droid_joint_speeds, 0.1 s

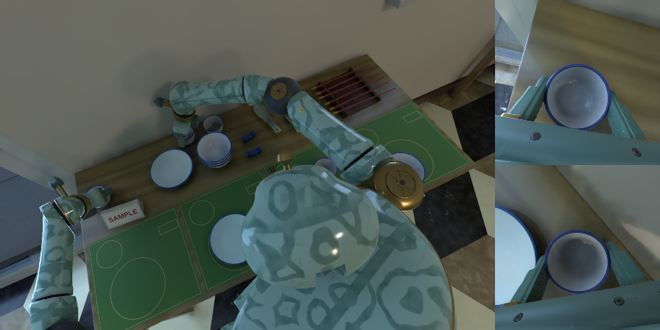R joints 118 8 -117 50 135 -69 15, 742 -73 39, 22 20 -95, 64 -76 -1, 72. L joints 102 42 -86 70 -118 62 -7, 768 276 38, 53 -20 -83, -35 -94 0, 72. Torso joints 136. Base. Camera 178 66 784, 37 -25 -89, -69 -71 -9

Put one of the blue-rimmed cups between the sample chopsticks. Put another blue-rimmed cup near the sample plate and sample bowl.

[0.00, 0.01, 0.00, 0.03, -0.01, 0.02, 0.01, 0.44, 0.01, -0.01, 0.00, -0.01, 0.00, 0.01, 0.00, 0.44, 0.000, 0.000, 0.000, 0.00]
